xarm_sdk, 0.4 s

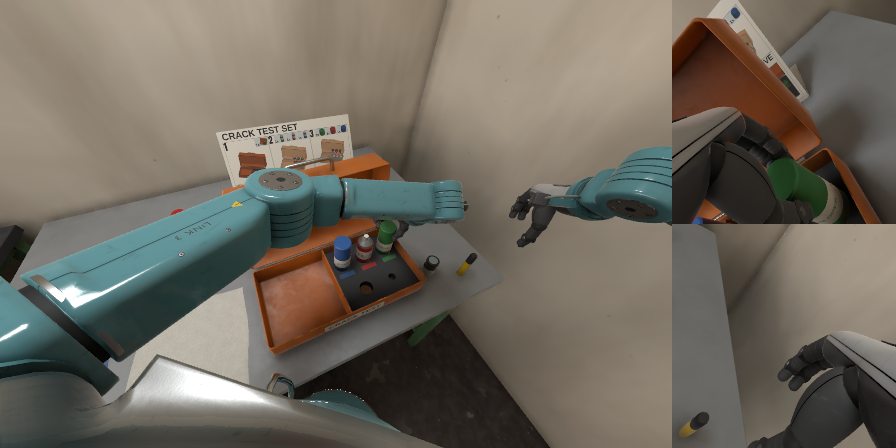R 529 -286 1043, 0 0 -100, 99 -12 0, 66, tips 15 6 124, 21 87 126, 4 88 125. L 545 -22 939, 2 3 -100, -69 -72 -3, 37, tips 14 -19 124, 21 -71 125, 4 -72 125. Base. Head 14 49. Camera 129 19 1406, 64 16 -75, 25 -97 0
right.set_servo_cartesian([529.4, -285.5, 1042.6, 179.9, -0.1, 83.1])
right.set_gripper_position(588)
right.move_thumb(14.8, 5.9, 124.3)
right.move_index(21.5, 87.2, 125.5)
right.move_middle(3.9, 87.5, 125.4)
left.set_servo_cartesian([545.2, -22.3, 939.0, -178.3, 0.4, -43.8])
left.set_gripper_position(328)
left.move_thumb(14.4, -19.5, 124.0)
left.move_index(21.0, -70.9, 125.3)
left.move_middle(4.4, -72.2, 125.1)
base.move(0.0, 0.0, 0.0)
head.move(14.3, 48.6)

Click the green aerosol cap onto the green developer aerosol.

right.set_servo_cartesian([529.4, -285.6, 1042.5, 179.9, -0.1, 83.1])
right.set_gripper_position(592)
right.move_thumb(14.7, 6.1, 124.3)
right.move_index(21.5, 86.9, 125.5)
right.move_middle(3.9, 87.7, 125.5)
left.set_servo_cartesian([545.1, -22.2, 938.4, -178.3, 0.4, -43.8])
left.set_gripper_position(402)
left.move_thumb(14.4, -14.2, 124.0)
left.move_index(21.2, -76.2, 125.4)
left.move_middle(4.2, -77.7, 125.2)
base.move(0.1, -0.2, 0.0)
